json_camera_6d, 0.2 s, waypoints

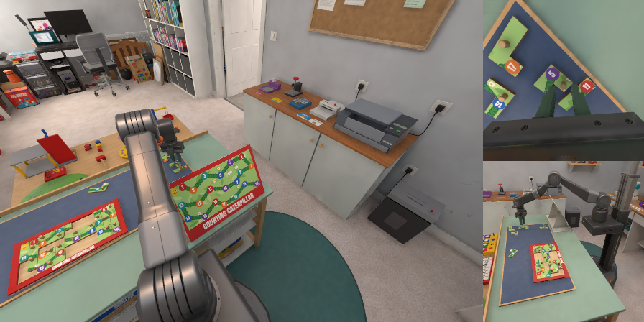R -371 -6 1062, 0 73 69, 100 3 -3, 25. Base. Head -38 44. Camera 1544, 0 -73 -69
{"arm": {"position": [-0.371, -0.006, 1.062], "rotation": [0.037, -0.686, 0.727, 0.999, 0.025, -0.026], "gripper": 0.025}, "base": [0.000, 0.000, 0.000], "head": [-0.657, 0.759]}

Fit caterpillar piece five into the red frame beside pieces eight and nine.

{"arm": {"position": [-0.371, 0.003, 1.071], "rotation": [0.039, -0.687, 0.726, 0.999, 0.027, -0.029], "gripper": 0.025}, "base": [0.000, 0.000, 0.000], "head": [-0.654, 0.760]}
